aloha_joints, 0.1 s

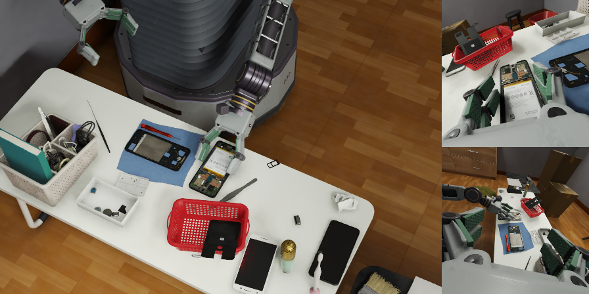R joints 11 20 -29 115 -117 63 -37, 491 54 263, 21 86 -47, 96 -26 -6, 112. L joints -19 -2 13 101 31 -25 147, 539 345 29, 87 0 -49, 0 -100 0, 76. Torso joints 96. Camera 1414 900 1558, -49 -30 -82, -48 87 -3
[-0.331, -0.026, 0.227, 1.768, 0.546, -0.437, 2.571, 0.68, 0.186, 0.347, -0.503, 2.003, -2.036, 1.104, -0.653, 1.00, 0.096]

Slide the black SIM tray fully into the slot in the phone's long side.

[-0.349, -0.020, 0.224, 1.779, 0.566, -0.428, 2.569, 0.64, 0.185, 0.348, -0.503, 2.003, -2.036, 1.104, -0.653, 1.00, 0.096]
